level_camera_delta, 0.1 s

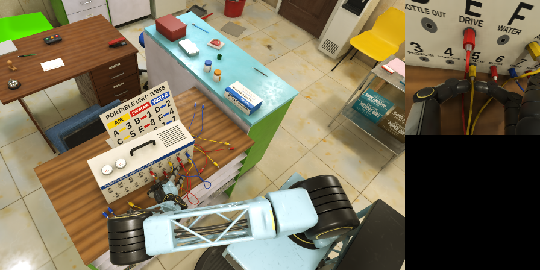R -105 1271 604, -34 60 72, 83 -16 53, 3, tips 0 -15 157, 30 123 158, 0 11 158, -30 122 159. Base. Camera 1303, 8 80 59, 100 -9 0

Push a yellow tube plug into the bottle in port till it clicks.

R497500504500500500502t500500501i500501498m500503501r500503498 B500500500
